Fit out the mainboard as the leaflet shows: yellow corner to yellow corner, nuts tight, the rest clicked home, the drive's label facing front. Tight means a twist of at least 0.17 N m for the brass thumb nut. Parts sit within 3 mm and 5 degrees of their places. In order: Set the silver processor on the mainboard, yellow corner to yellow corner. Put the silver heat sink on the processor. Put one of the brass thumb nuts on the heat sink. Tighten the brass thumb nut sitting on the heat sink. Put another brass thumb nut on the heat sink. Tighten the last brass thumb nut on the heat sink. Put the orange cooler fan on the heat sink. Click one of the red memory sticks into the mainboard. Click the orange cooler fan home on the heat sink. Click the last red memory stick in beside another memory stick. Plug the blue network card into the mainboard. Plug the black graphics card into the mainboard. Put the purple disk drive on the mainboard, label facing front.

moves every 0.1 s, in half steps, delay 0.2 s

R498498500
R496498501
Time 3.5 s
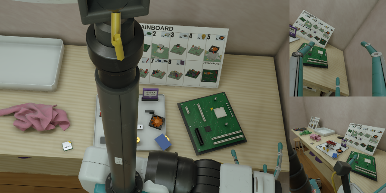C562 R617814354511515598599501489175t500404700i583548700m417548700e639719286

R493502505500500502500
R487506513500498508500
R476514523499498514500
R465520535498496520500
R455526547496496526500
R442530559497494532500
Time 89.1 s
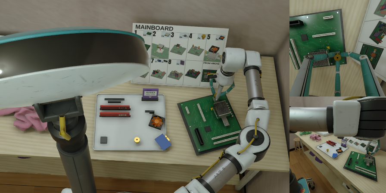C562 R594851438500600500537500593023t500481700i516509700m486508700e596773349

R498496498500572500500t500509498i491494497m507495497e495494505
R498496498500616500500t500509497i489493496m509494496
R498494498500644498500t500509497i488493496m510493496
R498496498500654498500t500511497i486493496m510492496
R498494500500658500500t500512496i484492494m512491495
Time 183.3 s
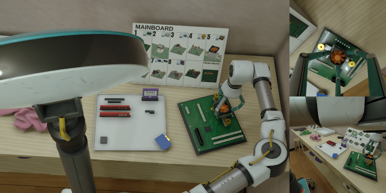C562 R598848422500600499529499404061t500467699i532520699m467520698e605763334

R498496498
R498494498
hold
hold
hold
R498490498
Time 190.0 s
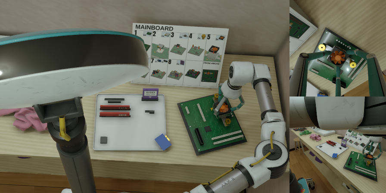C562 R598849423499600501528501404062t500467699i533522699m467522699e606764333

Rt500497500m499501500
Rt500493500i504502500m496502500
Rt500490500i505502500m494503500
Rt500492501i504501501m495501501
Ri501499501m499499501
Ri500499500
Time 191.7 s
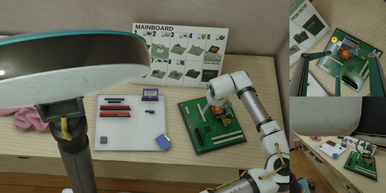C562 R583843423511595530526526407060t500470700i541524700m473516700e611761321

R355498496531506509500t500504500i497498500m504498500
R355500498524504514500t500503501i498499501m503498501e475494558
R355502498516504518500t500500501i498499501e469492567
R354500500512504521500i490494500e461488575
R354502502505504522500t500501500i489494500
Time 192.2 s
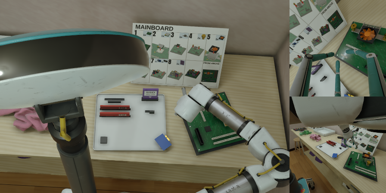C562 R554842424513583554522551417041t500480699i535520699m483510699e608759326

R354504502499502522500i489494500
R356504504495502523500t500502499i497499499m504498499
R356504502489502522500t500511497i489494496m514492495e438502584
R357504505485504521500t500499500i497498500m500501500e427498586
R355508506478504518500m495503501
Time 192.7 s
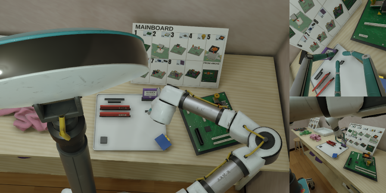C562 R525843425502582557512557418030t500481699i521512699m483510700e598757343

R357512507470504516500i501500502
R361518508466504513500m497501501
R369524507463504508500
R388526507468504507500e404524571
R411528505472504504500
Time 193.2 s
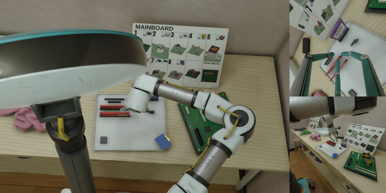C562 R497845425494590543504544410028t500480699i518510699m483510699e580758362

R440526503481502504500
R463520502489502502500
R482512500
R490506498
hold
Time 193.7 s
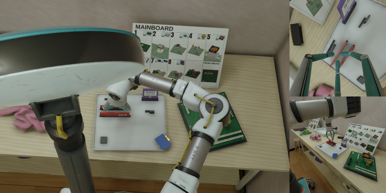C562 R480851426492596527500527404027t500480699i517510699m483510700e565762373

hold
hold
R497500503490500498500
R494502507479500493500
R491508512468500489500
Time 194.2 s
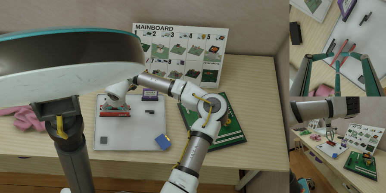C562 R479852426492596526500526403027t500480699i517510699m483510700e564763373

R488514516460502487500
R489522512466502488500
R492528506475500492500
R495526503
R498522500494500499500
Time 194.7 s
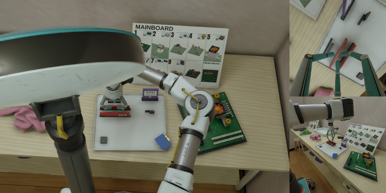C562 R478856427499600504500504400027t500480699i517510699m483510700e555766378

hold
hold
hold
Rt500502500i498499500m503499500
Rt500504501i496498501m505497500
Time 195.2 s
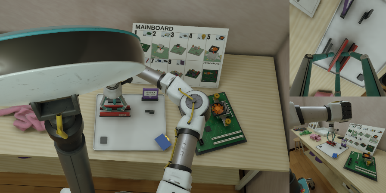C562 R478859427500600500500500400027t500480699i517510699m483510700e552769380

hold
Rt500505500i496498500m505497500
Rt500506500i495497500m505497500
Rt500506500i495497500m505497500
Rt500506500i495497500m505497500
Rt500501499i494497499m500500499
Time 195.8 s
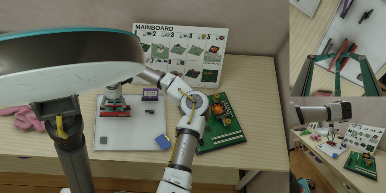C562 R478859427500600500500500400013t500487700i512507700m490506700e552769380

Ri494496499
Ri494496499
Rt500503499i498498499m502498499
Rt500511497i489493495m512493496
Rt500519493i480487489m521487491
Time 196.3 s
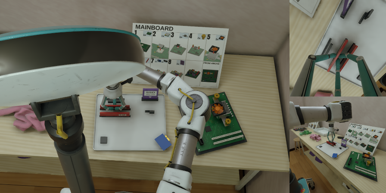C562 R478859427500600500500500400008t500487700i506505700m491506699e552769380

Rt500523490i474483485m525484487
Rm523485488
Rt500522491i475483486
Ri476482486m522484488
hold
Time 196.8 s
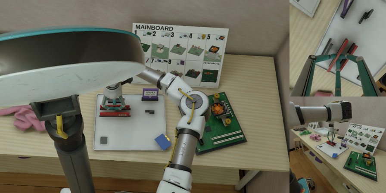C562 R478859427500600500500500400002t500490698i503505699m495505698e552769380

hold
R498492498
R503484497502500500500
R512470492508500500500
R525460487514498501500
R550452476526496502500
R573450467538496502500
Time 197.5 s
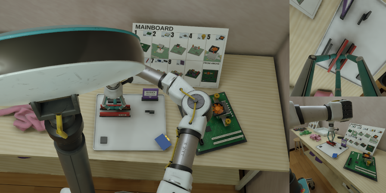C562 R479857427500600503500503400002t500490699i503504699m495504698e553768379

R600452457551494503500
R616456448557494503500i477481486m522483488
R625460444553492500500e648466382
R627466445548492496500e637476375
R629472447537492490500e614486378
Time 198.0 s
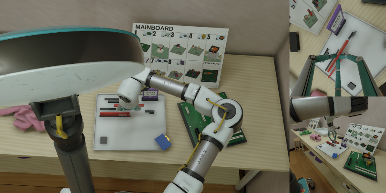C562 R494849423498596528503528404002t500490699i503504699m495504698e575759367

R631478447528494484500e601494381
R632482452519496480500e588502382
R632486452513498478500e581506379
R633488454507498477500
R636490453501498478500i478480487
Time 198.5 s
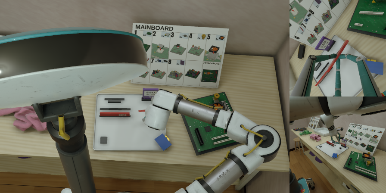C562 R524842414502584554511553416002t500490699i503504699m495504698e598756342

R635490455495498478500
R637490457488498479500e548528378
R635492457484498480500e539528384
R636492459479498483500e531534390
R636496459472498488500e525534397
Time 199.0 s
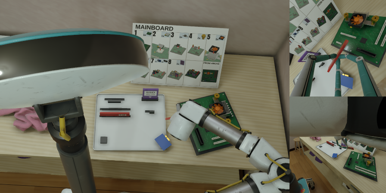C562 R552841405513584553520550416002t500490699i504504699m495504698e611760318

R638500461466496494500
R637506463458494503500i478480487m521482488
R637512465452492512500
R632518468447492519500
R623524472448492523500
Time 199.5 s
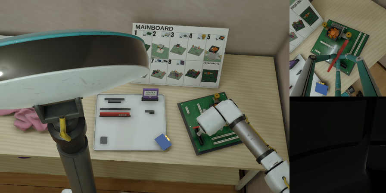C562 R581842396516593534525529408001t500490699i503504699m495504698e616766298

R601530478456494521500
R578532483465496517500e498498528
R548528486477498511500e499498524
R526522492e500498516
Re500502508
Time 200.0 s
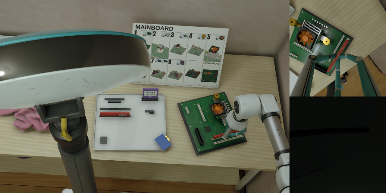C562 R602848389502600503527503404001t500490699i503504699m495504698e617768299

R503506497t501522491i479479487m521483488
hold
hold
hold
R498498498500498500500
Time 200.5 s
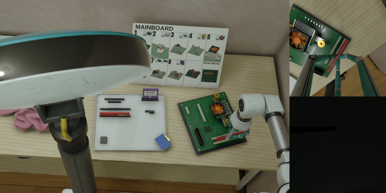C562 R604851388500600500527500404001t500489699i504503699m495503698e616768300

R497502497
R497506497
R497510497498496500500
R497508497
R497506497t501522491m520483489
R497504497
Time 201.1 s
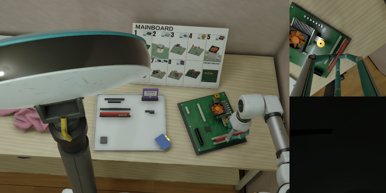C562 R604852388500600499529499404001t500489699i504503699m495503698e616768301

R497504497
R496504499
R498504500
R498504500
R498504498
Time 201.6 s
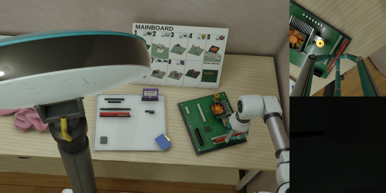C562 R604854388500600499529499404001t500489699i503503699m495503698e616769301

R498506498
R498506498
R498506498
Rt501523491i480480487m519484489
R498508498
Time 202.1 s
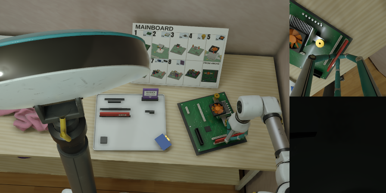C562 R604855388500600499529499404001t500489699i503503699m495503698e616769301

R498508500
R498508500
R498510500
hold
R498498500
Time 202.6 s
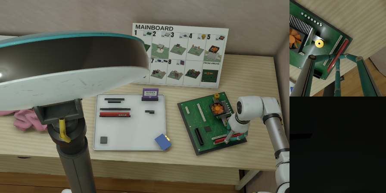C562 R604856388500600499529499404001t500489699i503503699m495503698e616769301

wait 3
Rt501523491i481479487m518484489
hold
R498498500
hold
Rt501523491m517484490
hold
Rt501514495i488487493m511490494
Rt500502499i498498499m502498499
Rt500499500i501500500m499500500
Rt500499500i501500500m499500500
Rt500498500i502500500m499500500
Rt500498500i502500500m498500500
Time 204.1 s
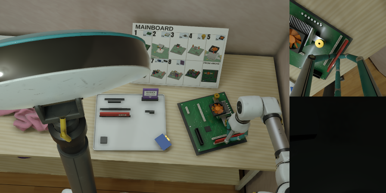C562 R604855388500600499529499404004t500488699i504504699m494504698e616769301

Rt500497500i504501500m497501500
Rt500498500m497501500
Rt500501500i503501500m497501500
R497496497i501500500m499500500
R497494497t500502500i500499500
R498488498i499499500
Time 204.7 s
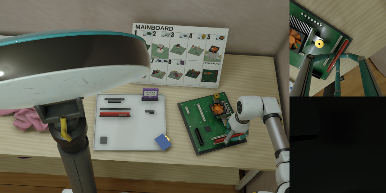C562 R604856388500600499529499404012t500485699i509506699m490506698e616769301

R498480500502502500500i503501500m499501500
R498466502502504498500
R495456505505512497500t500496500i506503500m496502500
R489450512510522494500t500490501i510505501m491505501
R485450521516538491500t500485500i514508500m486508501
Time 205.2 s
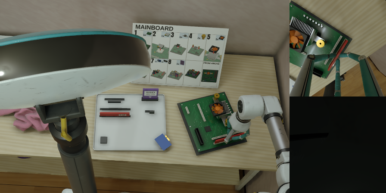C562 R604853388500600499528499404013t500486699i511507699m489507698e616769301

R480452532525554489500t500483500i516509500m484509501
R474458541531568491500t500483500i516509500m484509500
R473464549534580493500t500483500i515509500m484509500
R471468557533588499500t500488500i511506500m488507500e496486518
R470470561531592507500e493482529
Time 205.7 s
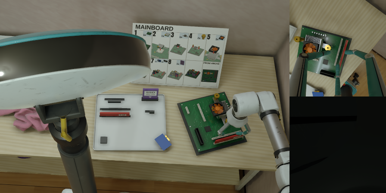C562 R601844395508599512497513401062t500462699i533519700m468518699e617768299

R469474565530594513500e491478539
R469476565527596518500
R471480565522594521500
R471486565519592525500
R474494560513584523500
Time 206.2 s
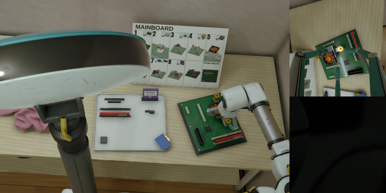C562 R596838408515596525438528427082t500453699i541523699m459524699e615764305

R478504550510570521500
R483510537507554516500
R488514524504536511500
R493512513503520507500
R495508505
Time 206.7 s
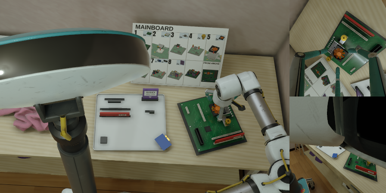C562 R592838419514596525408522467082t500453699i541523699m459524699e612761317

hold
hold
hold
R498500500493500505500e493492513
R500506502484500509500
R501514504472500514500
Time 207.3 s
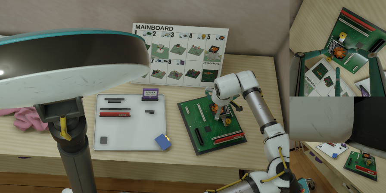C562 R592840420513596524405519475082t500453699i541523699m459524699e611762319

R501522506463500518500
R499528506465500517500
R497528505474500515500
R496524501486500509500
R498518498493500505500
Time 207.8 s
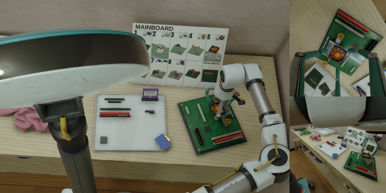C562 R592844420504600507404506473082t500453699i541523699m459524699e607761328

hold
R498504498
R496500499
Rt500503500i498499500m502499500
Rt500505500i496498500m504497500
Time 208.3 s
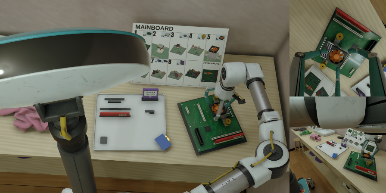C562 R591848420500600500404500473082t500453699i541523699m459524699e606763332

hold
Rt500505500i496498500m504498500
Rt500505500i496497500m504498500
Rt500505500i496497500m504498500
Rt500505500i496497500m504498500
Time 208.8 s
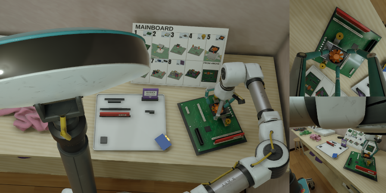C562 R591849420500600500404500473071t500459699i536521699m463521699e606763333

Rt500500501i495498500m504498500
Rt500504499i494497499m506497499
Rt500510498i487493497m514492497
Rt500517496i479488495m521488495
Ri478488495m522487495
Rt500515497
hold
Rm522489495
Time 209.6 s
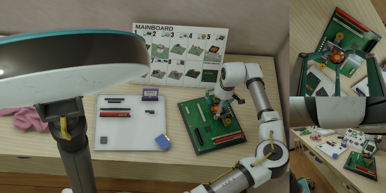C562 R591849420500600500404500473061t500465699i533518699m467519699e606763333

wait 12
Ri478489494
R498496498
R500494498
R502494498
R506494501
R508496502
R512496503
R512496503
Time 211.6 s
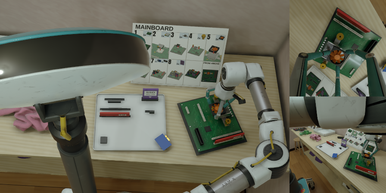C562 R592848420500600500404500473061t500465699i532518699m467519699e606763333

R514496503
R512498503
R512498503
R512498503i478490494m523489494
R512496503
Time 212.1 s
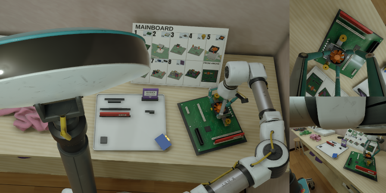C562 R595848421500600500404500473061t500465699i532518699m467519699e606763333

R512496503
R508498502
R506498499
hold
R498498498
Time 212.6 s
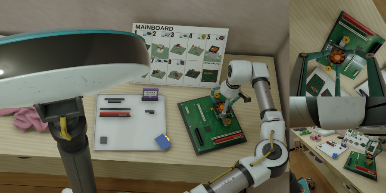C562 R597848422500600500404500473061t500465699i532519699m467519699e605764333

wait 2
R498500500
R498504500
R498508500
R498510498
Ri477491496m522490495
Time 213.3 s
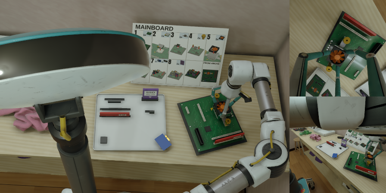C562 R598848422500600500404500473061t500465699i533519699m467519699e605764334

R500510498
hold
hold
R498512498
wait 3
R498510498501500496500
R498510498502500492500
R497510497502500490500
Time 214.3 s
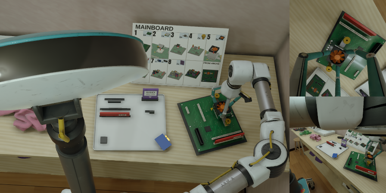C562 R598849422500600500404500473061t500465699i533519698m467519699e605764334

hold
R498510498503500497500
R501510496505500503500
R503510497508500508500
Ri477492496m523491495
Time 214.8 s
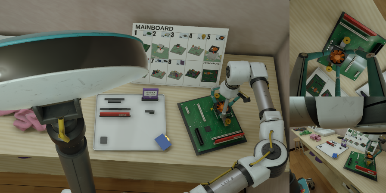C562 R598848422503600500404503473061t500465699i533519698m468519699e605763334

R503508497503500505500
R502508500497500505500
R502508502492500506500
R500508502493500505500
R498508500496500501500t500513498m523489494
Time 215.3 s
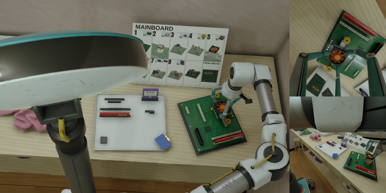C562 R598848422498600502404499472061t500466698i533519698m467520699e606765332

R496508499495500493500
R494508499494500488500
hold
hold
R499510496503500497500
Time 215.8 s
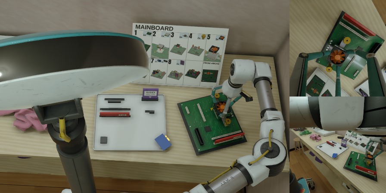C562 R598849422498600497404498473061t500466699i533520699m468520698e604765335

R499510496506500499500
hold
hold
hold
Rt500513497i476492495
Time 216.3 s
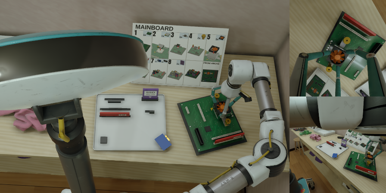C562 R598849422500600499404499473061t500466699i533519699m468520698e605764334

hold
hold
R498502498
R498504498
R498502498502500498500
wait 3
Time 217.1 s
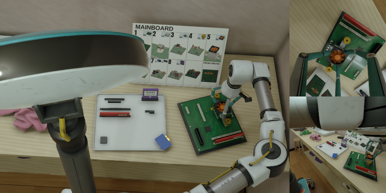C562 R598849422500600499404499472061t500466698i533520698m467520698e605764334

R497498497
R497496497
R498492498
R498490498
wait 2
R497492497
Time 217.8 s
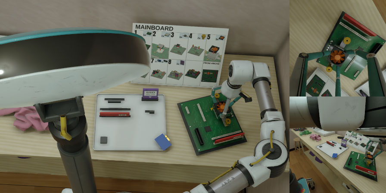C562 R598849422500600499404500472061t500466698i532520698m467520699e605764334

hold
Ri476491496m525489495
hold
R496496499
R496492499
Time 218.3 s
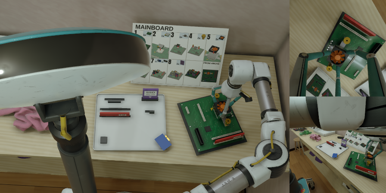C562 R598848422500600500404500473061t500467698i532521699m467521699e606764333

R496488499t500511498i476490494m525489494
R498482498
R498482498
R498484498
hold
